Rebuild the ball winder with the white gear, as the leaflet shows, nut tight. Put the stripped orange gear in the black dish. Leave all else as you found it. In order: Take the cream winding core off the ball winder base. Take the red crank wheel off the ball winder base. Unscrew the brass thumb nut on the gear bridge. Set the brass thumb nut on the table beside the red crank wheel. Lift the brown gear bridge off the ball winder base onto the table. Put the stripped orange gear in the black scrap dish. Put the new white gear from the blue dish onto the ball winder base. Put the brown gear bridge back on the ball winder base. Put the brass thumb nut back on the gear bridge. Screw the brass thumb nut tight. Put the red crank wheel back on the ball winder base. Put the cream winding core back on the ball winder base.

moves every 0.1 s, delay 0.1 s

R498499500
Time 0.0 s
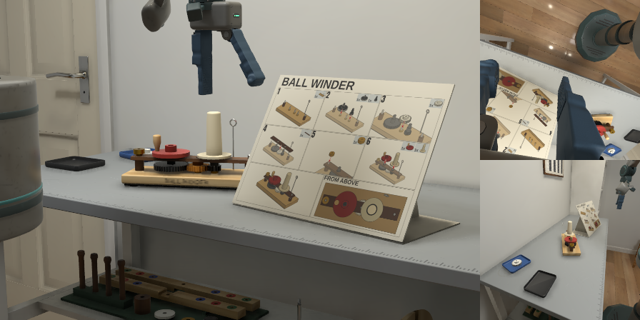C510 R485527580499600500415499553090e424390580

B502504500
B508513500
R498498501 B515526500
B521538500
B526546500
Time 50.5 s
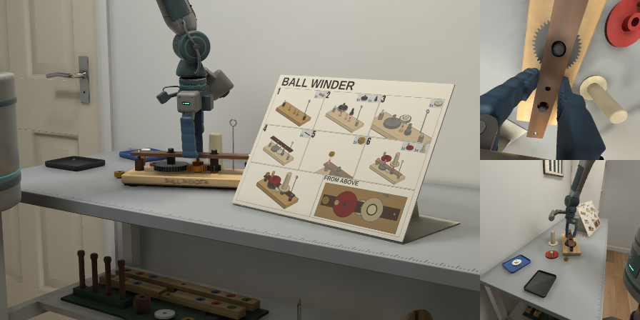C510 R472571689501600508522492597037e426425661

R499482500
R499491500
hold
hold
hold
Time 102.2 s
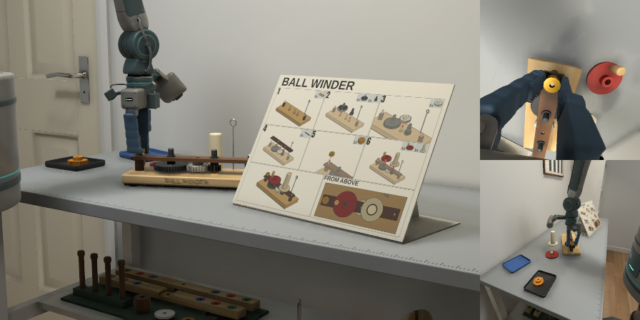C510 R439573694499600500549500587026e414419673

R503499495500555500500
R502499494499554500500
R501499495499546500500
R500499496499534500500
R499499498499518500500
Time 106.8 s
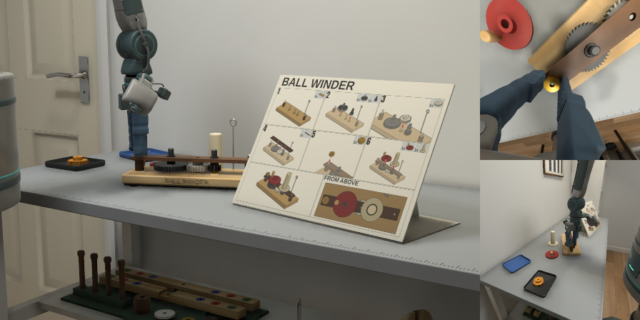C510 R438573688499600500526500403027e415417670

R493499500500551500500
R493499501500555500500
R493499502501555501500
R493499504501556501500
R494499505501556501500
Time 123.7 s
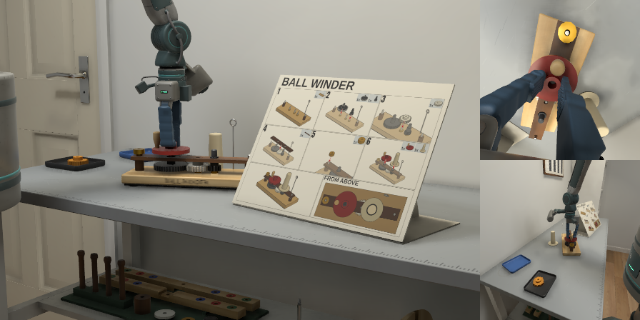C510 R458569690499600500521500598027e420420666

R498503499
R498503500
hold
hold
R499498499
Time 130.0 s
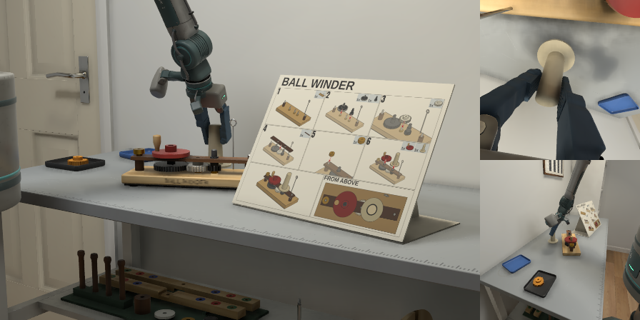C510 R480569719514591540409496541033e426430667

hold
hold
R493488498
R487477493500502499500
R484467481500505500500
R483464468500506500500
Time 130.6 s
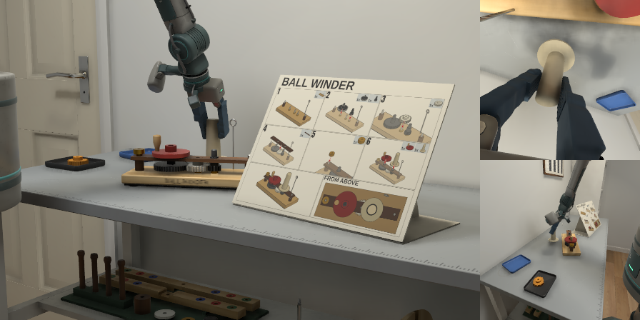C510 R477563717516591539410497543033e422421664

R489467456500508500500
R495474449500509501500
R505485448500508501500
R512493452499506500500
R515501467499504500500
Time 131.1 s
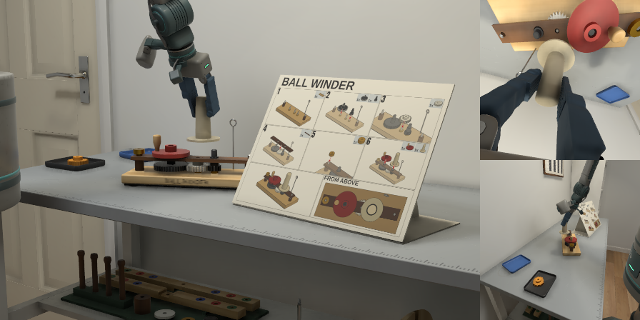C510 R476550693521590538417496555033e419408648

R514505483499503500500
R509504495
R504500499
R499499499
hold
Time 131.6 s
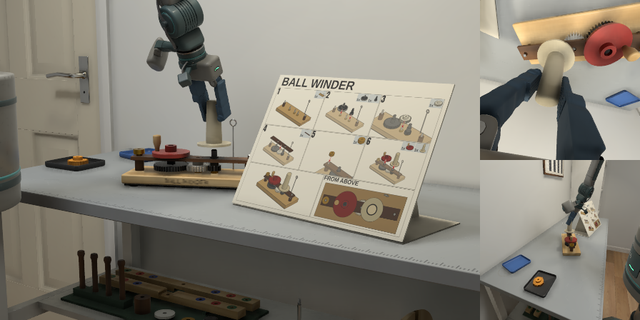C510 R481551686522591536419496558033e421410646

hold
hold
hold
R499500499
R499502499501500500500
R498503499
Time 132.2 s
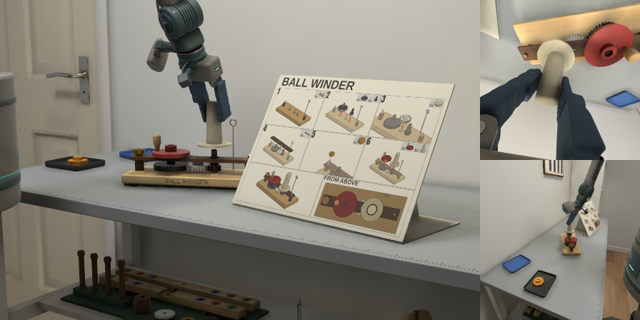C510 R481552686522591536419496558033e422411646

R498504499
R498504500
R499503500
R498503500
R498503499
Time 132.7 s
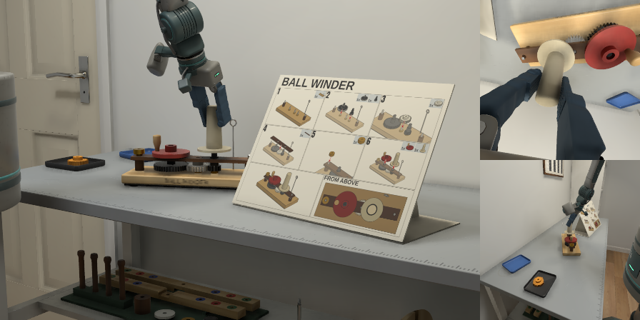C510 R481555686522590537419496558033e423413647

R498503499
R499503500
R498504500
R498503500
R498503499
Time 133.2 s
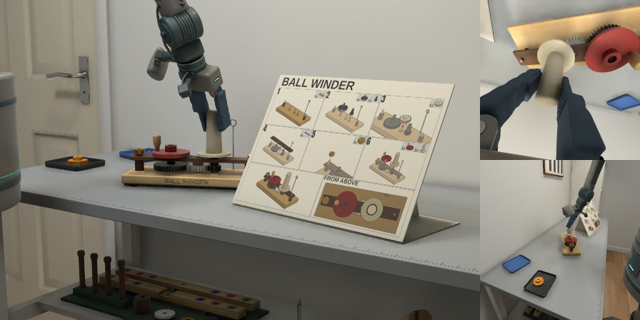C510 R481557686522590537419496558033e425414647

R499503499
hold
hold
R498499500
hold
hold
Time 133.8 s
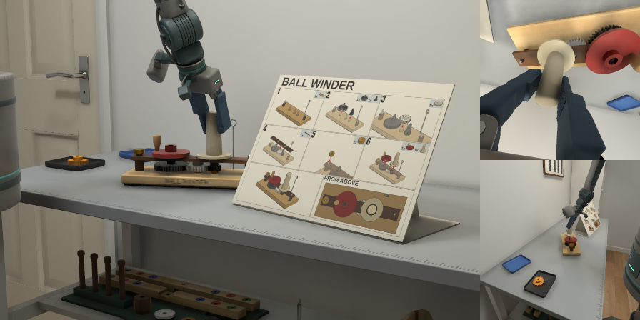C510 R481558686522591537419496558033e425415647

hold
hold
hold
R499499500500500500519
hold
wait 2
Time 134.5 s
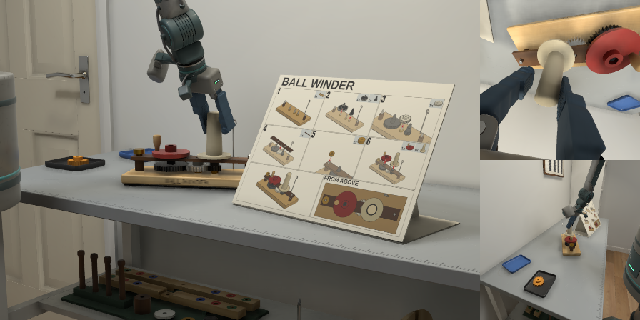C510 R481558686522591536419496558052e425415647

hold
hold
R496493497
R492482494
R489470491500500500504
R487462488
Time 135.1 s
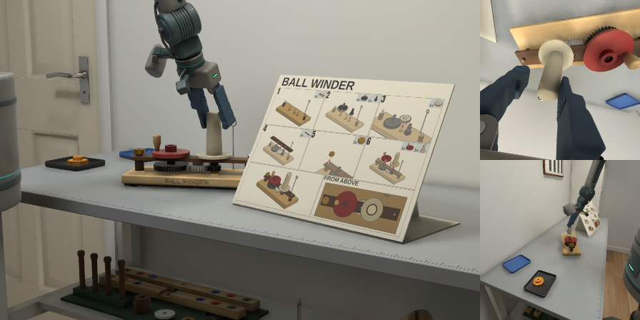C510 R479551684522590537419496558053e421409645

R489457488500500500515
R492455490
R494460493500500500507
R496468495
R497479497
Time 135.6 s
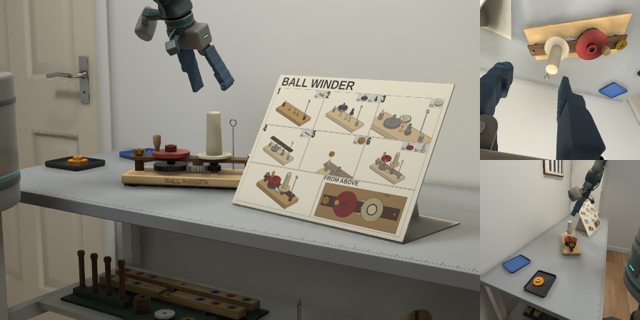C510 R476529679522590537419496558074e407395639

R498489499
hold
hold
hold
hold
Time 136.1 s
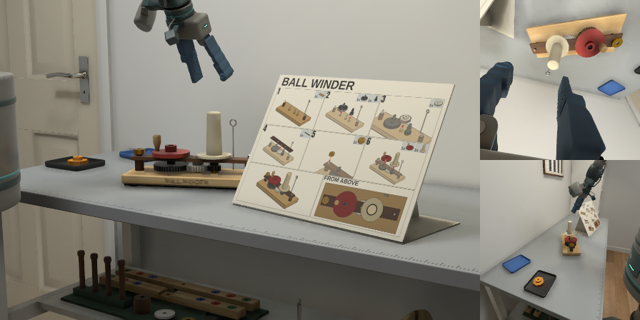C510 R476528679522590537419496558074e406394638

hold
hold
hold
hold
hold
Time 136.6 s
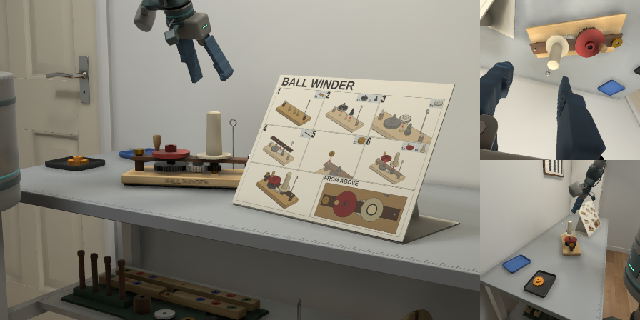C510 R476528679522590537419496558074e405394638

done
